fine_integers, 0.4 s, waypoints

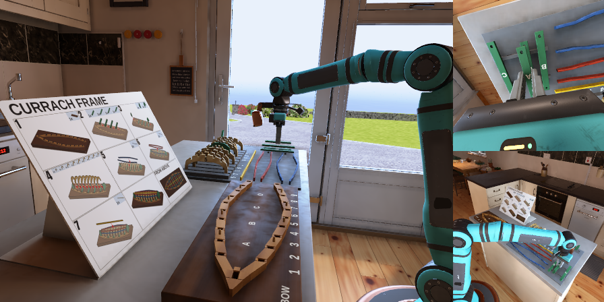R 553 -476 56, 0 0 -100, 4 100 0, 14. Camera 573 828 309, 15 -96 -23, -99 -16 3
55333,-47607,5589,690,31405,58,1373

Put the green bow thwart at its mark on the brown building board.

56237,-32227,7959,703,31393,81,17
